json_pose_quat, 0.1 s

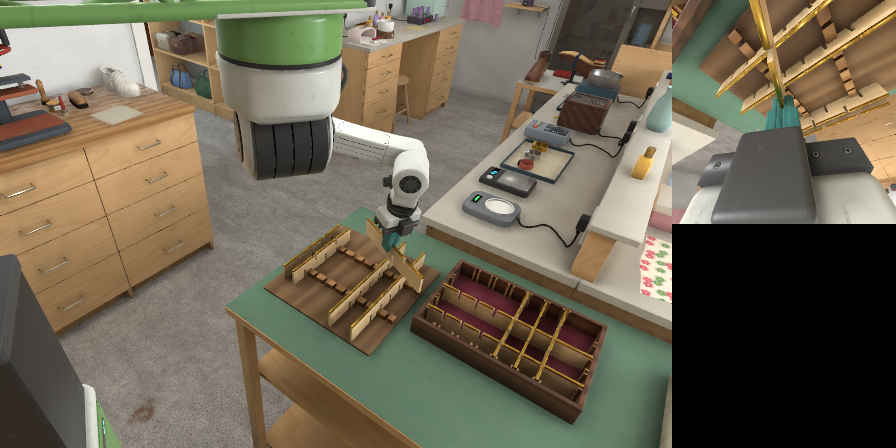R 665 178 963, 0 18 -98, -100 1 0, 4. Base. Camera 151 -481 1616, 39 71 -59, 89 -45 4
{"arm": {"position": [0.665, 0.178, 0.963], "rotation": [0.065, -0.700, 0.708, 0.063], "gripper": 0.004}, "base": [0.000, 0.000, 0.000]}

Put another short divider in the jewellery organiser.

{"arm": {"position": [0.677, 0.158, 0.963], "rotation": [0.060, -0.756, 0.648, 0.068], "gripper": 0.000}}
